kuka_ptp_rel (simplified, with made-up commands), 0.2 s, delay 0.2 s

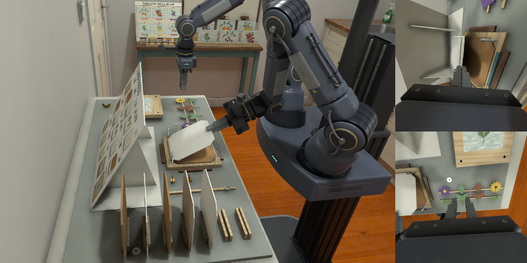R joints -17 21 -25 101 -13 57 1, 443 -277 160, 0 0 -100, -2 -100 0, 20. L joints -46 55 13 132 -117 76 68, 385 -36 106, 88 -2 -47, -47 1 -88, 1. Torso joints 533. Base. Camera 635 825 656, -20 -82 -53, -98 19 7

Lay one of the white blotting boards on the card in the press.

L: GRIP(13.8)
